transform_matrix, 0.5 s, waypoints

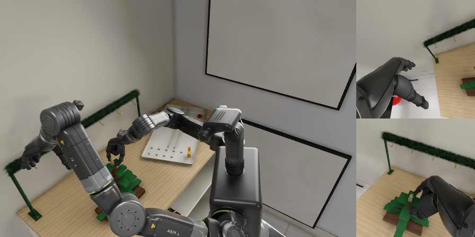R 533 -34 269, 16 40 -90, 93 -38 0, 21, tips 14 22 124, 15 72 125, 7 44 74, -10 40 66, -21 39 59. L 595 204 478, 0 0 -100, -100 0 0, 96, tips 15 12 123, 21 -106 124, 4 -106 125, -13 -107 122, -28 -104 102. Base. Camera 90 654 1031, 18 -79 -58, -98 -21 -2
right matrix: 0.340 0.927 0.161 0.533 0.838 -0.376 0.396 -0.034 0.427 0.000 -0.904 0.269; gripper: 0.021; thumb: 0.014 0.022 0.124; index: 0.015 0.072 0.125; middle: 0.007 0.044 0.074; ring: -0.010 0.040 0.066; little: -0.021 0.039 0.059
left matrix: 0.001 -1.000 -0.005 0.595 -1.000 -0.001 0.001 0.204 -0.001 0.005 -1.000 0.478; gripper: 0.096; thumb: 0.015 0.012 0.123; index: 0.021 -0.106 0.124; middle: 0.004 -0.106 0.125; ring: -0.013 -0.107 0.122; little: -0.028 -0.104 0.102
base: 0.000 0.000 0.000

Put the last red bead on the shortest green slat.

right matrix: 0.410 0.891 0.195 0.495 0.805 -0.454 0.381 -0.137 0.428 0.001 -0.904 0.280; gripper: 0.022; thumb: 0.014 0.021 0.124; middle: 0.006 0.044 0.074; little: -0.021 0.039 0.060
left matrix: 0.001 -1.000 -0.004 0.594 -1.000 -0.001 0.002 0.203 -0.002 0.004 -1.000 0.479
